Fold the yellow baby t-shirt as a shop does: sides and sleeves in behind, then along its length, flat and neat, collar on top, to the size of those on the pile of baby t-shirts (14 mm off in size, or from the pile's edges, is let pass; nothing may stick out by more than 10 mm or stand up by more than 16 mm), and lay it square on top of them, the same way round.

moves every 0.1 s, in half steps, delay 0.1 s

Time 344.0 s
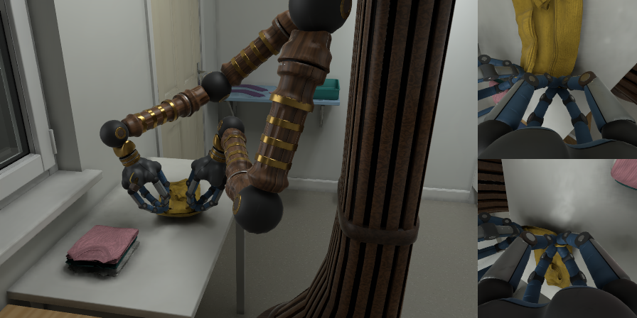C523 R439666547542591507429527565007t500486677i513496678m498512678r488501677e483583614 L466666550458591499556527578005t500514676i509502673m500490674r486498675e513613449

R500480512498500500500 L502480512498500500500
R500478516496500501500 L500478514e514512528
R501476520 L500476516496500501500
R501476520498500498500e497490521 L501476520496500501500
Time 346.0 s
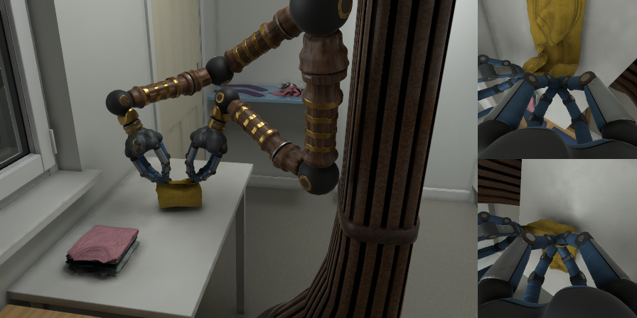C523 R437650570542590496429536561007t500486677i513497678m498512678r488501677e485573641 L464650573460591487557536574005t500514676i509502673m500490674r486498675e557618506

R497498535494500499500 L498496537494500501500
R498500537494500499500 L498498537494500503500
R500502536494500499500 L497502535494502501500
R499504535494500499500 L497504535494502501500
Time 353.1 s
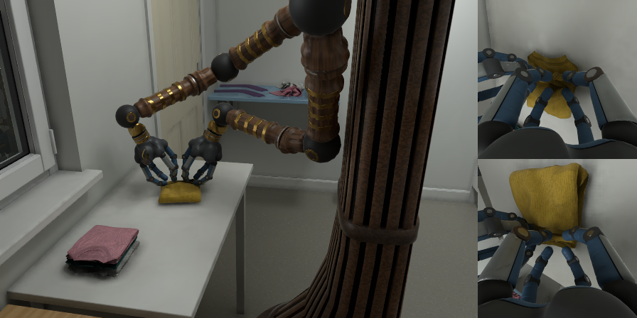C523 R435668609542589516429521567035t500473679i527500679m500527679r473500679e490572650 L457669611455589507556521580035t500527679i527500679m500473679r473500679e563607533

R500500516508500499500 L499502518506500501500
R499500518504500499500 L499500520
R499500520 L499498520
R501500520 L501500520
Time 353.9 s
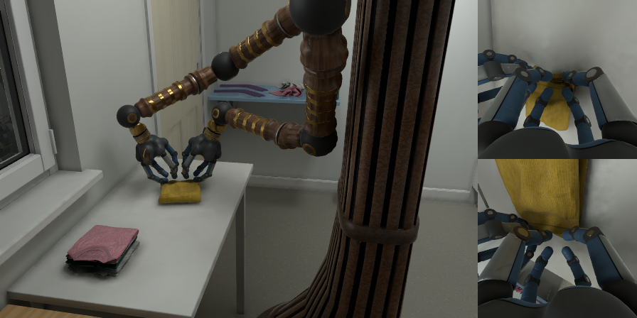C523 R434669618542589520429518568035t500473679i527500679m500527679r473500679e490571652 L456670620455589511556518581035t500527679i527500679m500473679r473500679e561605538

R500500512e496492503 L502500510
R501498506 L501498504
hold
hold
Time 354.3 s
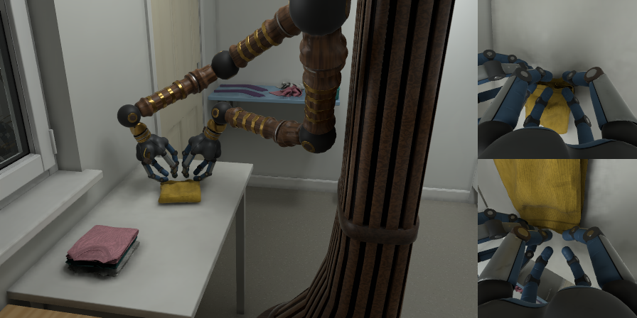C523 R434670621542589520429518568035t500473679i527500679m500527679r473500679e490570653 L456670623455589511556518581035t500527679i527500679m500473679r473500679e561603540

hold
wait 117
R502492498 L502492498
R502486498 L504484497
R501482492 L505482491
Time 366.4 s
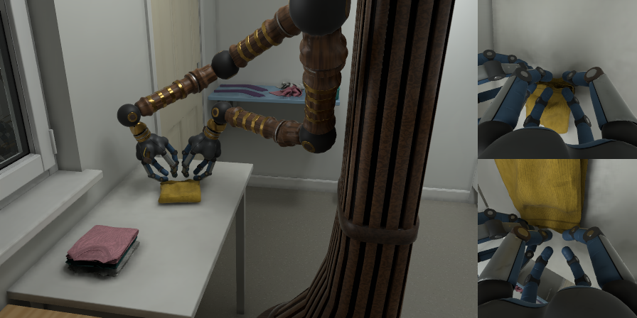C523 R434669621542589520429518568035t500473679i527500679m500527679r473500679e490570653 L456669623455589511556518581035t500527679i527500679m500473679r473500679e561603540

R501484482 L505486483
R502492475 L505494477
R502502475 L505502477
R502514484 L503514481
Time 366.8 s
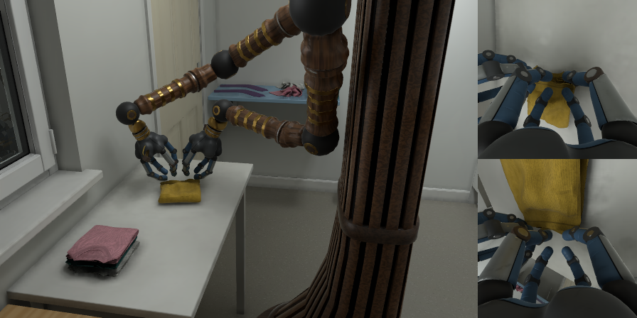C523 R434667617542589520429518568035t500473679i527500679m500527679r473500679e490570653 L457667619455589511556518581035t500527679i527500679m500473679r473500679e563604538

R503520491 L502520490
R503524495 L503522495
R502522498 L504522497e489504496
R502518498 L502518498
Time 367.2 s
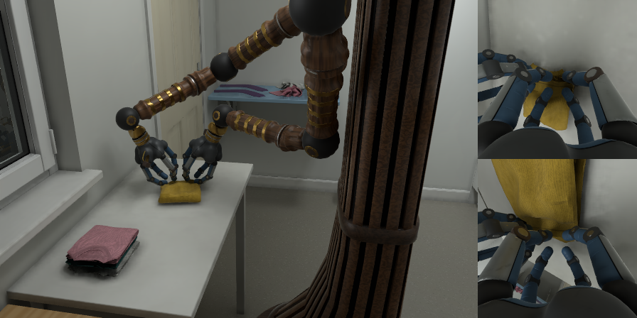C523 R434672616542589520429518568035t500473679i527500679m500527679r473500679e489572650 L457672618455589511556518581035t500527679i527500679m500473679r473500679e563606536

R502512498 L500512498
L502506498
hold
Ri503501502
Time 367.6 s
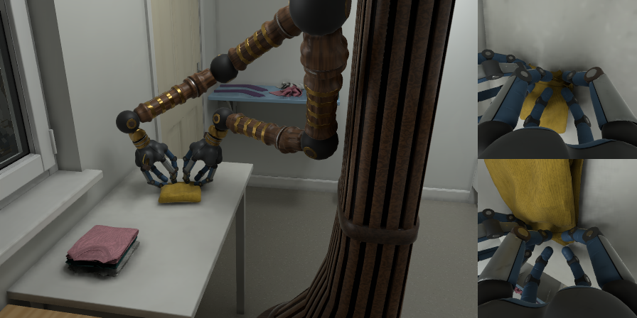C523 R434674616542589520429518568035t500473679i525500678m500527679r473500679e489573648 L457674618455589511556518581035t500527679i527500679m500473679r475499678e561606535

L500498498r497501502
R502486498i504501502 L500486498r496501502
R502472498e495486509 L500472498
R503460495498500500500i504500502e496482515 L503462495498500500500
R503454491496500499500i501500500e498484514 L504456489496500501500r500501500
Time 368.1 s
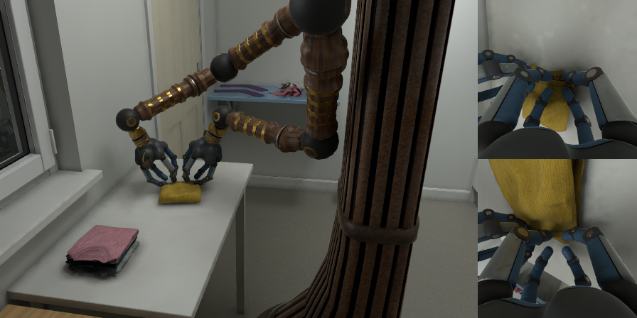C523 R434671616542589520429518568035t500473679i527500679m500527679r473500679e489572650 L457671618455589511556518581035t500527679i527500679m500473679r472500679e562606535

R504454483496500499500i499500499e497488509 L505454483496500501500r501500500
R502460475496500499500e494490503 L505458477496500501500
R501474482 L503476481
L501492492
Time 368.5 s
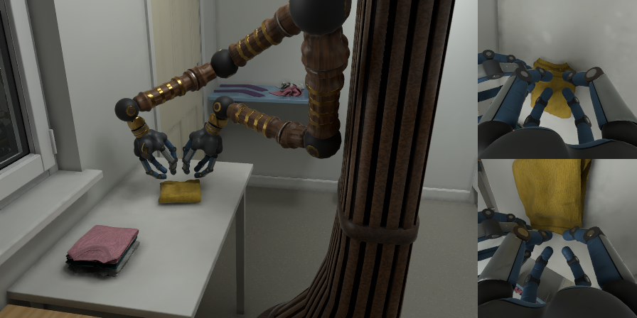C523 R434662613542589517429520567035t500473679i528500679m500527679r473500679e489569653 L457662615455589509556520580035t500527679i527500679m500473679r472500679e564606535

hold
hold
hold
hold
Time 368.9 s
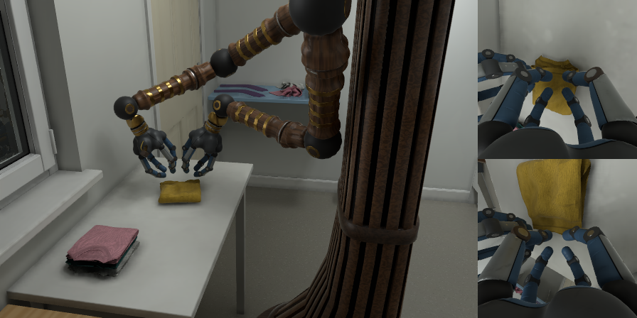C523 R434661612542589517429521567035t500473679i528500679m500527679r473500679e489568653 L457661614455589508556521580035t500527679i527500679m500473679r472500679e564606535

R500496490501500504500t500497500i503500500m500503500r497500500 L505498491t500503499i503500500m500497500r497500499
R500496484499500508500 L507498483498500500500t500503499
R499496480498500510500 L509496478498500502500t500502500r498500500
R499496478496498513500 L508496474498500502500
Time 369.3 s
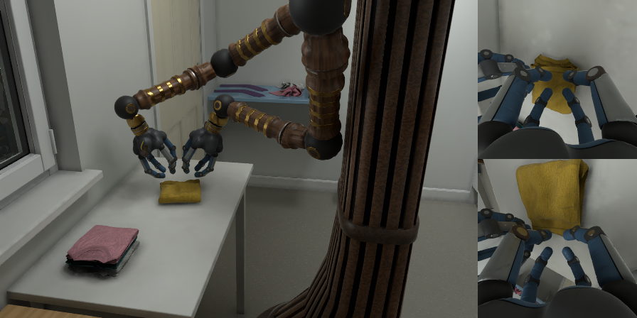C523 R434661610540590517429519567039t500470679i529500679m500529679r471500678e490569654 L458661612455589508556521580039t500530678i529500679m500471678r471500678e564606534

R498494474496498515500 L510496472498498502500
R498494472496498517500 L510496470496498503500
R497496470497498519500 L511496468496500503500e498516472
R497498468495498519500 L509498464496500503500e495518466
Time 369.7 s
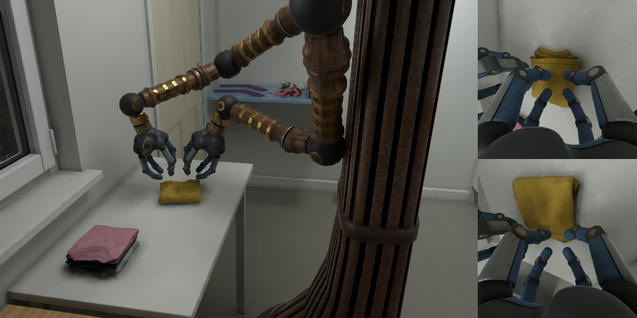C523 R433660605529594514426513566041t500470679i530500679m500530679r470500679e493570656 L460660607453588506555524580040t500530679i530500679m500470679r470500679e566609528

R499498464495500519500 L506500463496500503500
R499498464495498521500e518508511 L507498465496500503500
R500500464495498521500e518508511 L509500464496498503500
R501500465495498521500 L506502463497498505500
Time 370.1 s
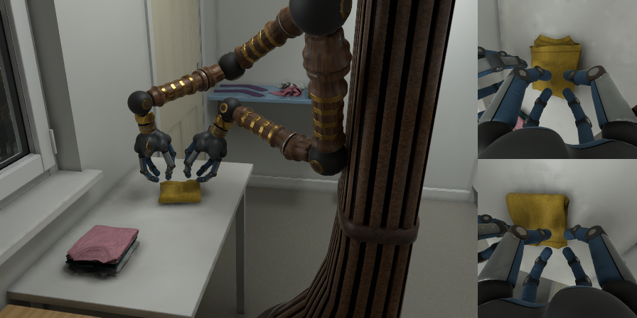C523 R431660598515598511424504565041t500470679i530500679m500530679r470500679e497573659 L461660599451587504555527579040t500530679i530500679m500470679r470500679e565613520

R500502464495498521500 L505504465497500505500
R500502464495498521500 L502504463496500503500
R501504465495498521500 L503504465496500503500
R501504467495498521500 L501504467496498503500e485512470
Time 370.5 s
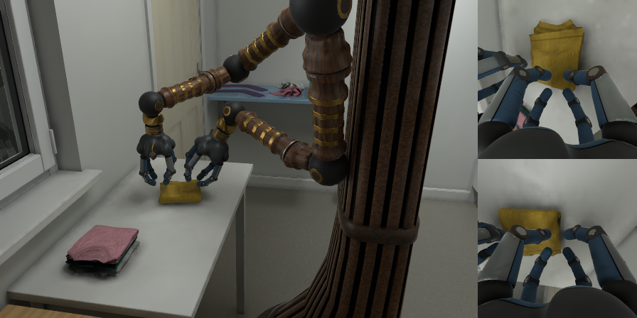C523 R430661590499600508423494564041t500470679i530500679m500530679r470500679e501576660 L462661592449586502553530579040t500530679i530500679m500470679r470500679e564616511

R503506469495498519500 L501506469496498503500e481510470
R504506471496498517500 L500506472496500503500
R504506473496498515500 L498506474
R502504475496498515500e510510500 L498504476498500500500
